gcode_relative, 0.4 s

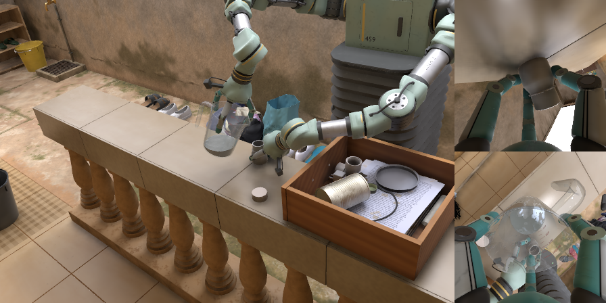R 593 -272 207, 14 -38 -91, -95 -33 -1, 109, tips 0 -63 147, 51 31 147, -55 33 147. L 482 -231 33, -22 -74 -64, 97 -25 -3, 41, tips 0 46 147, 14 -16 150, -14 -13 150. Camera 1414 544 842, -59 -60 -55, -65 75 -12

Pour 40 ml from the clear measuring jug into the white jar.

T1 G91 G1 X4.5 Y-10.4 Z-7.4 A4.2 B-4.1 C-28.4 S93.9
T1 M100 (index) 1.4 0.4 -0.5
T2 G91 G1 X0.2 Y0.3 Z-0.1 A0.0 B0.0 C0.0 S26.0
